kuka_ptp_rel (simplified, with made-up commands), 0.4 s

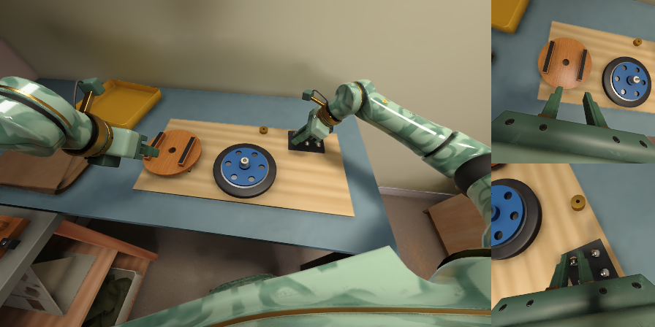R joints 47 57 -42 99 -125 82 -53, 529 -285 45, 25 41 -88, 85 -53 0, 17. L joints 131 46 -126 131 87 -61 -97, 471 152 175, 44 -21 -87, -43 -90 0, 39. Torso joints 277. Camera 161 -17 501, 55 -13 -82, -23 -97 0

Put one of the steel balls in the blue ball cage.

R: PTP_REL {A1 5.87, A2 -5.86, A3 -2.87, A4 6.56, A5 -6.74, A6 6.32, A7 7.83}
R: GRIP(13.2)
L: PTP_REL {A1 0.34, A2 -0.02, A3 0.09, A4 0.08, A5 0.38, A6 -0.13, A7 -0.02}
SET_torso({t1 -1.5})
